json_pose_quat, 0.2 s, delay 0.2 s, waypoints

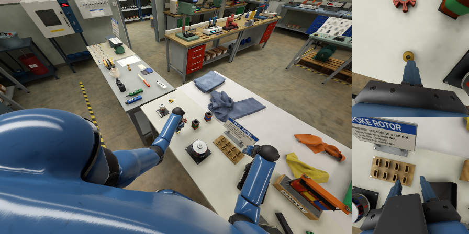R 535 -276 149, 40 -5 -91, -14 -99 0, 50. L 570 223 48, 0 0 -100, -32 -95 0, 0. Base. Camera 99 31 862, 57 25 -78, 40 -92 0
{"right": {"position": [0.535, -0.276, 0.149], "rotation": [0.012, 0.976, -0.067, 0.207], "gripper": 0.050}, "left": {"position": [0.570, 0.223, 0.048], "rotation": [0.000, 0.987, -0.161, 0.002], "gripper": 0.000}, "base": [0.000, 0.000, 0.000]}

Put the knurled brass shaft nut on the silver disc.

{"right": {"rotation": [0.013, 0.976, -0.063, 0.208]}, "left": {"position": [0.584, 0.222, 0.051], "rotation": [0.000, 0.987, -0.161, 0.000], "gripper": 0.050}, "base": [0.000, 0.000, 0.001]}
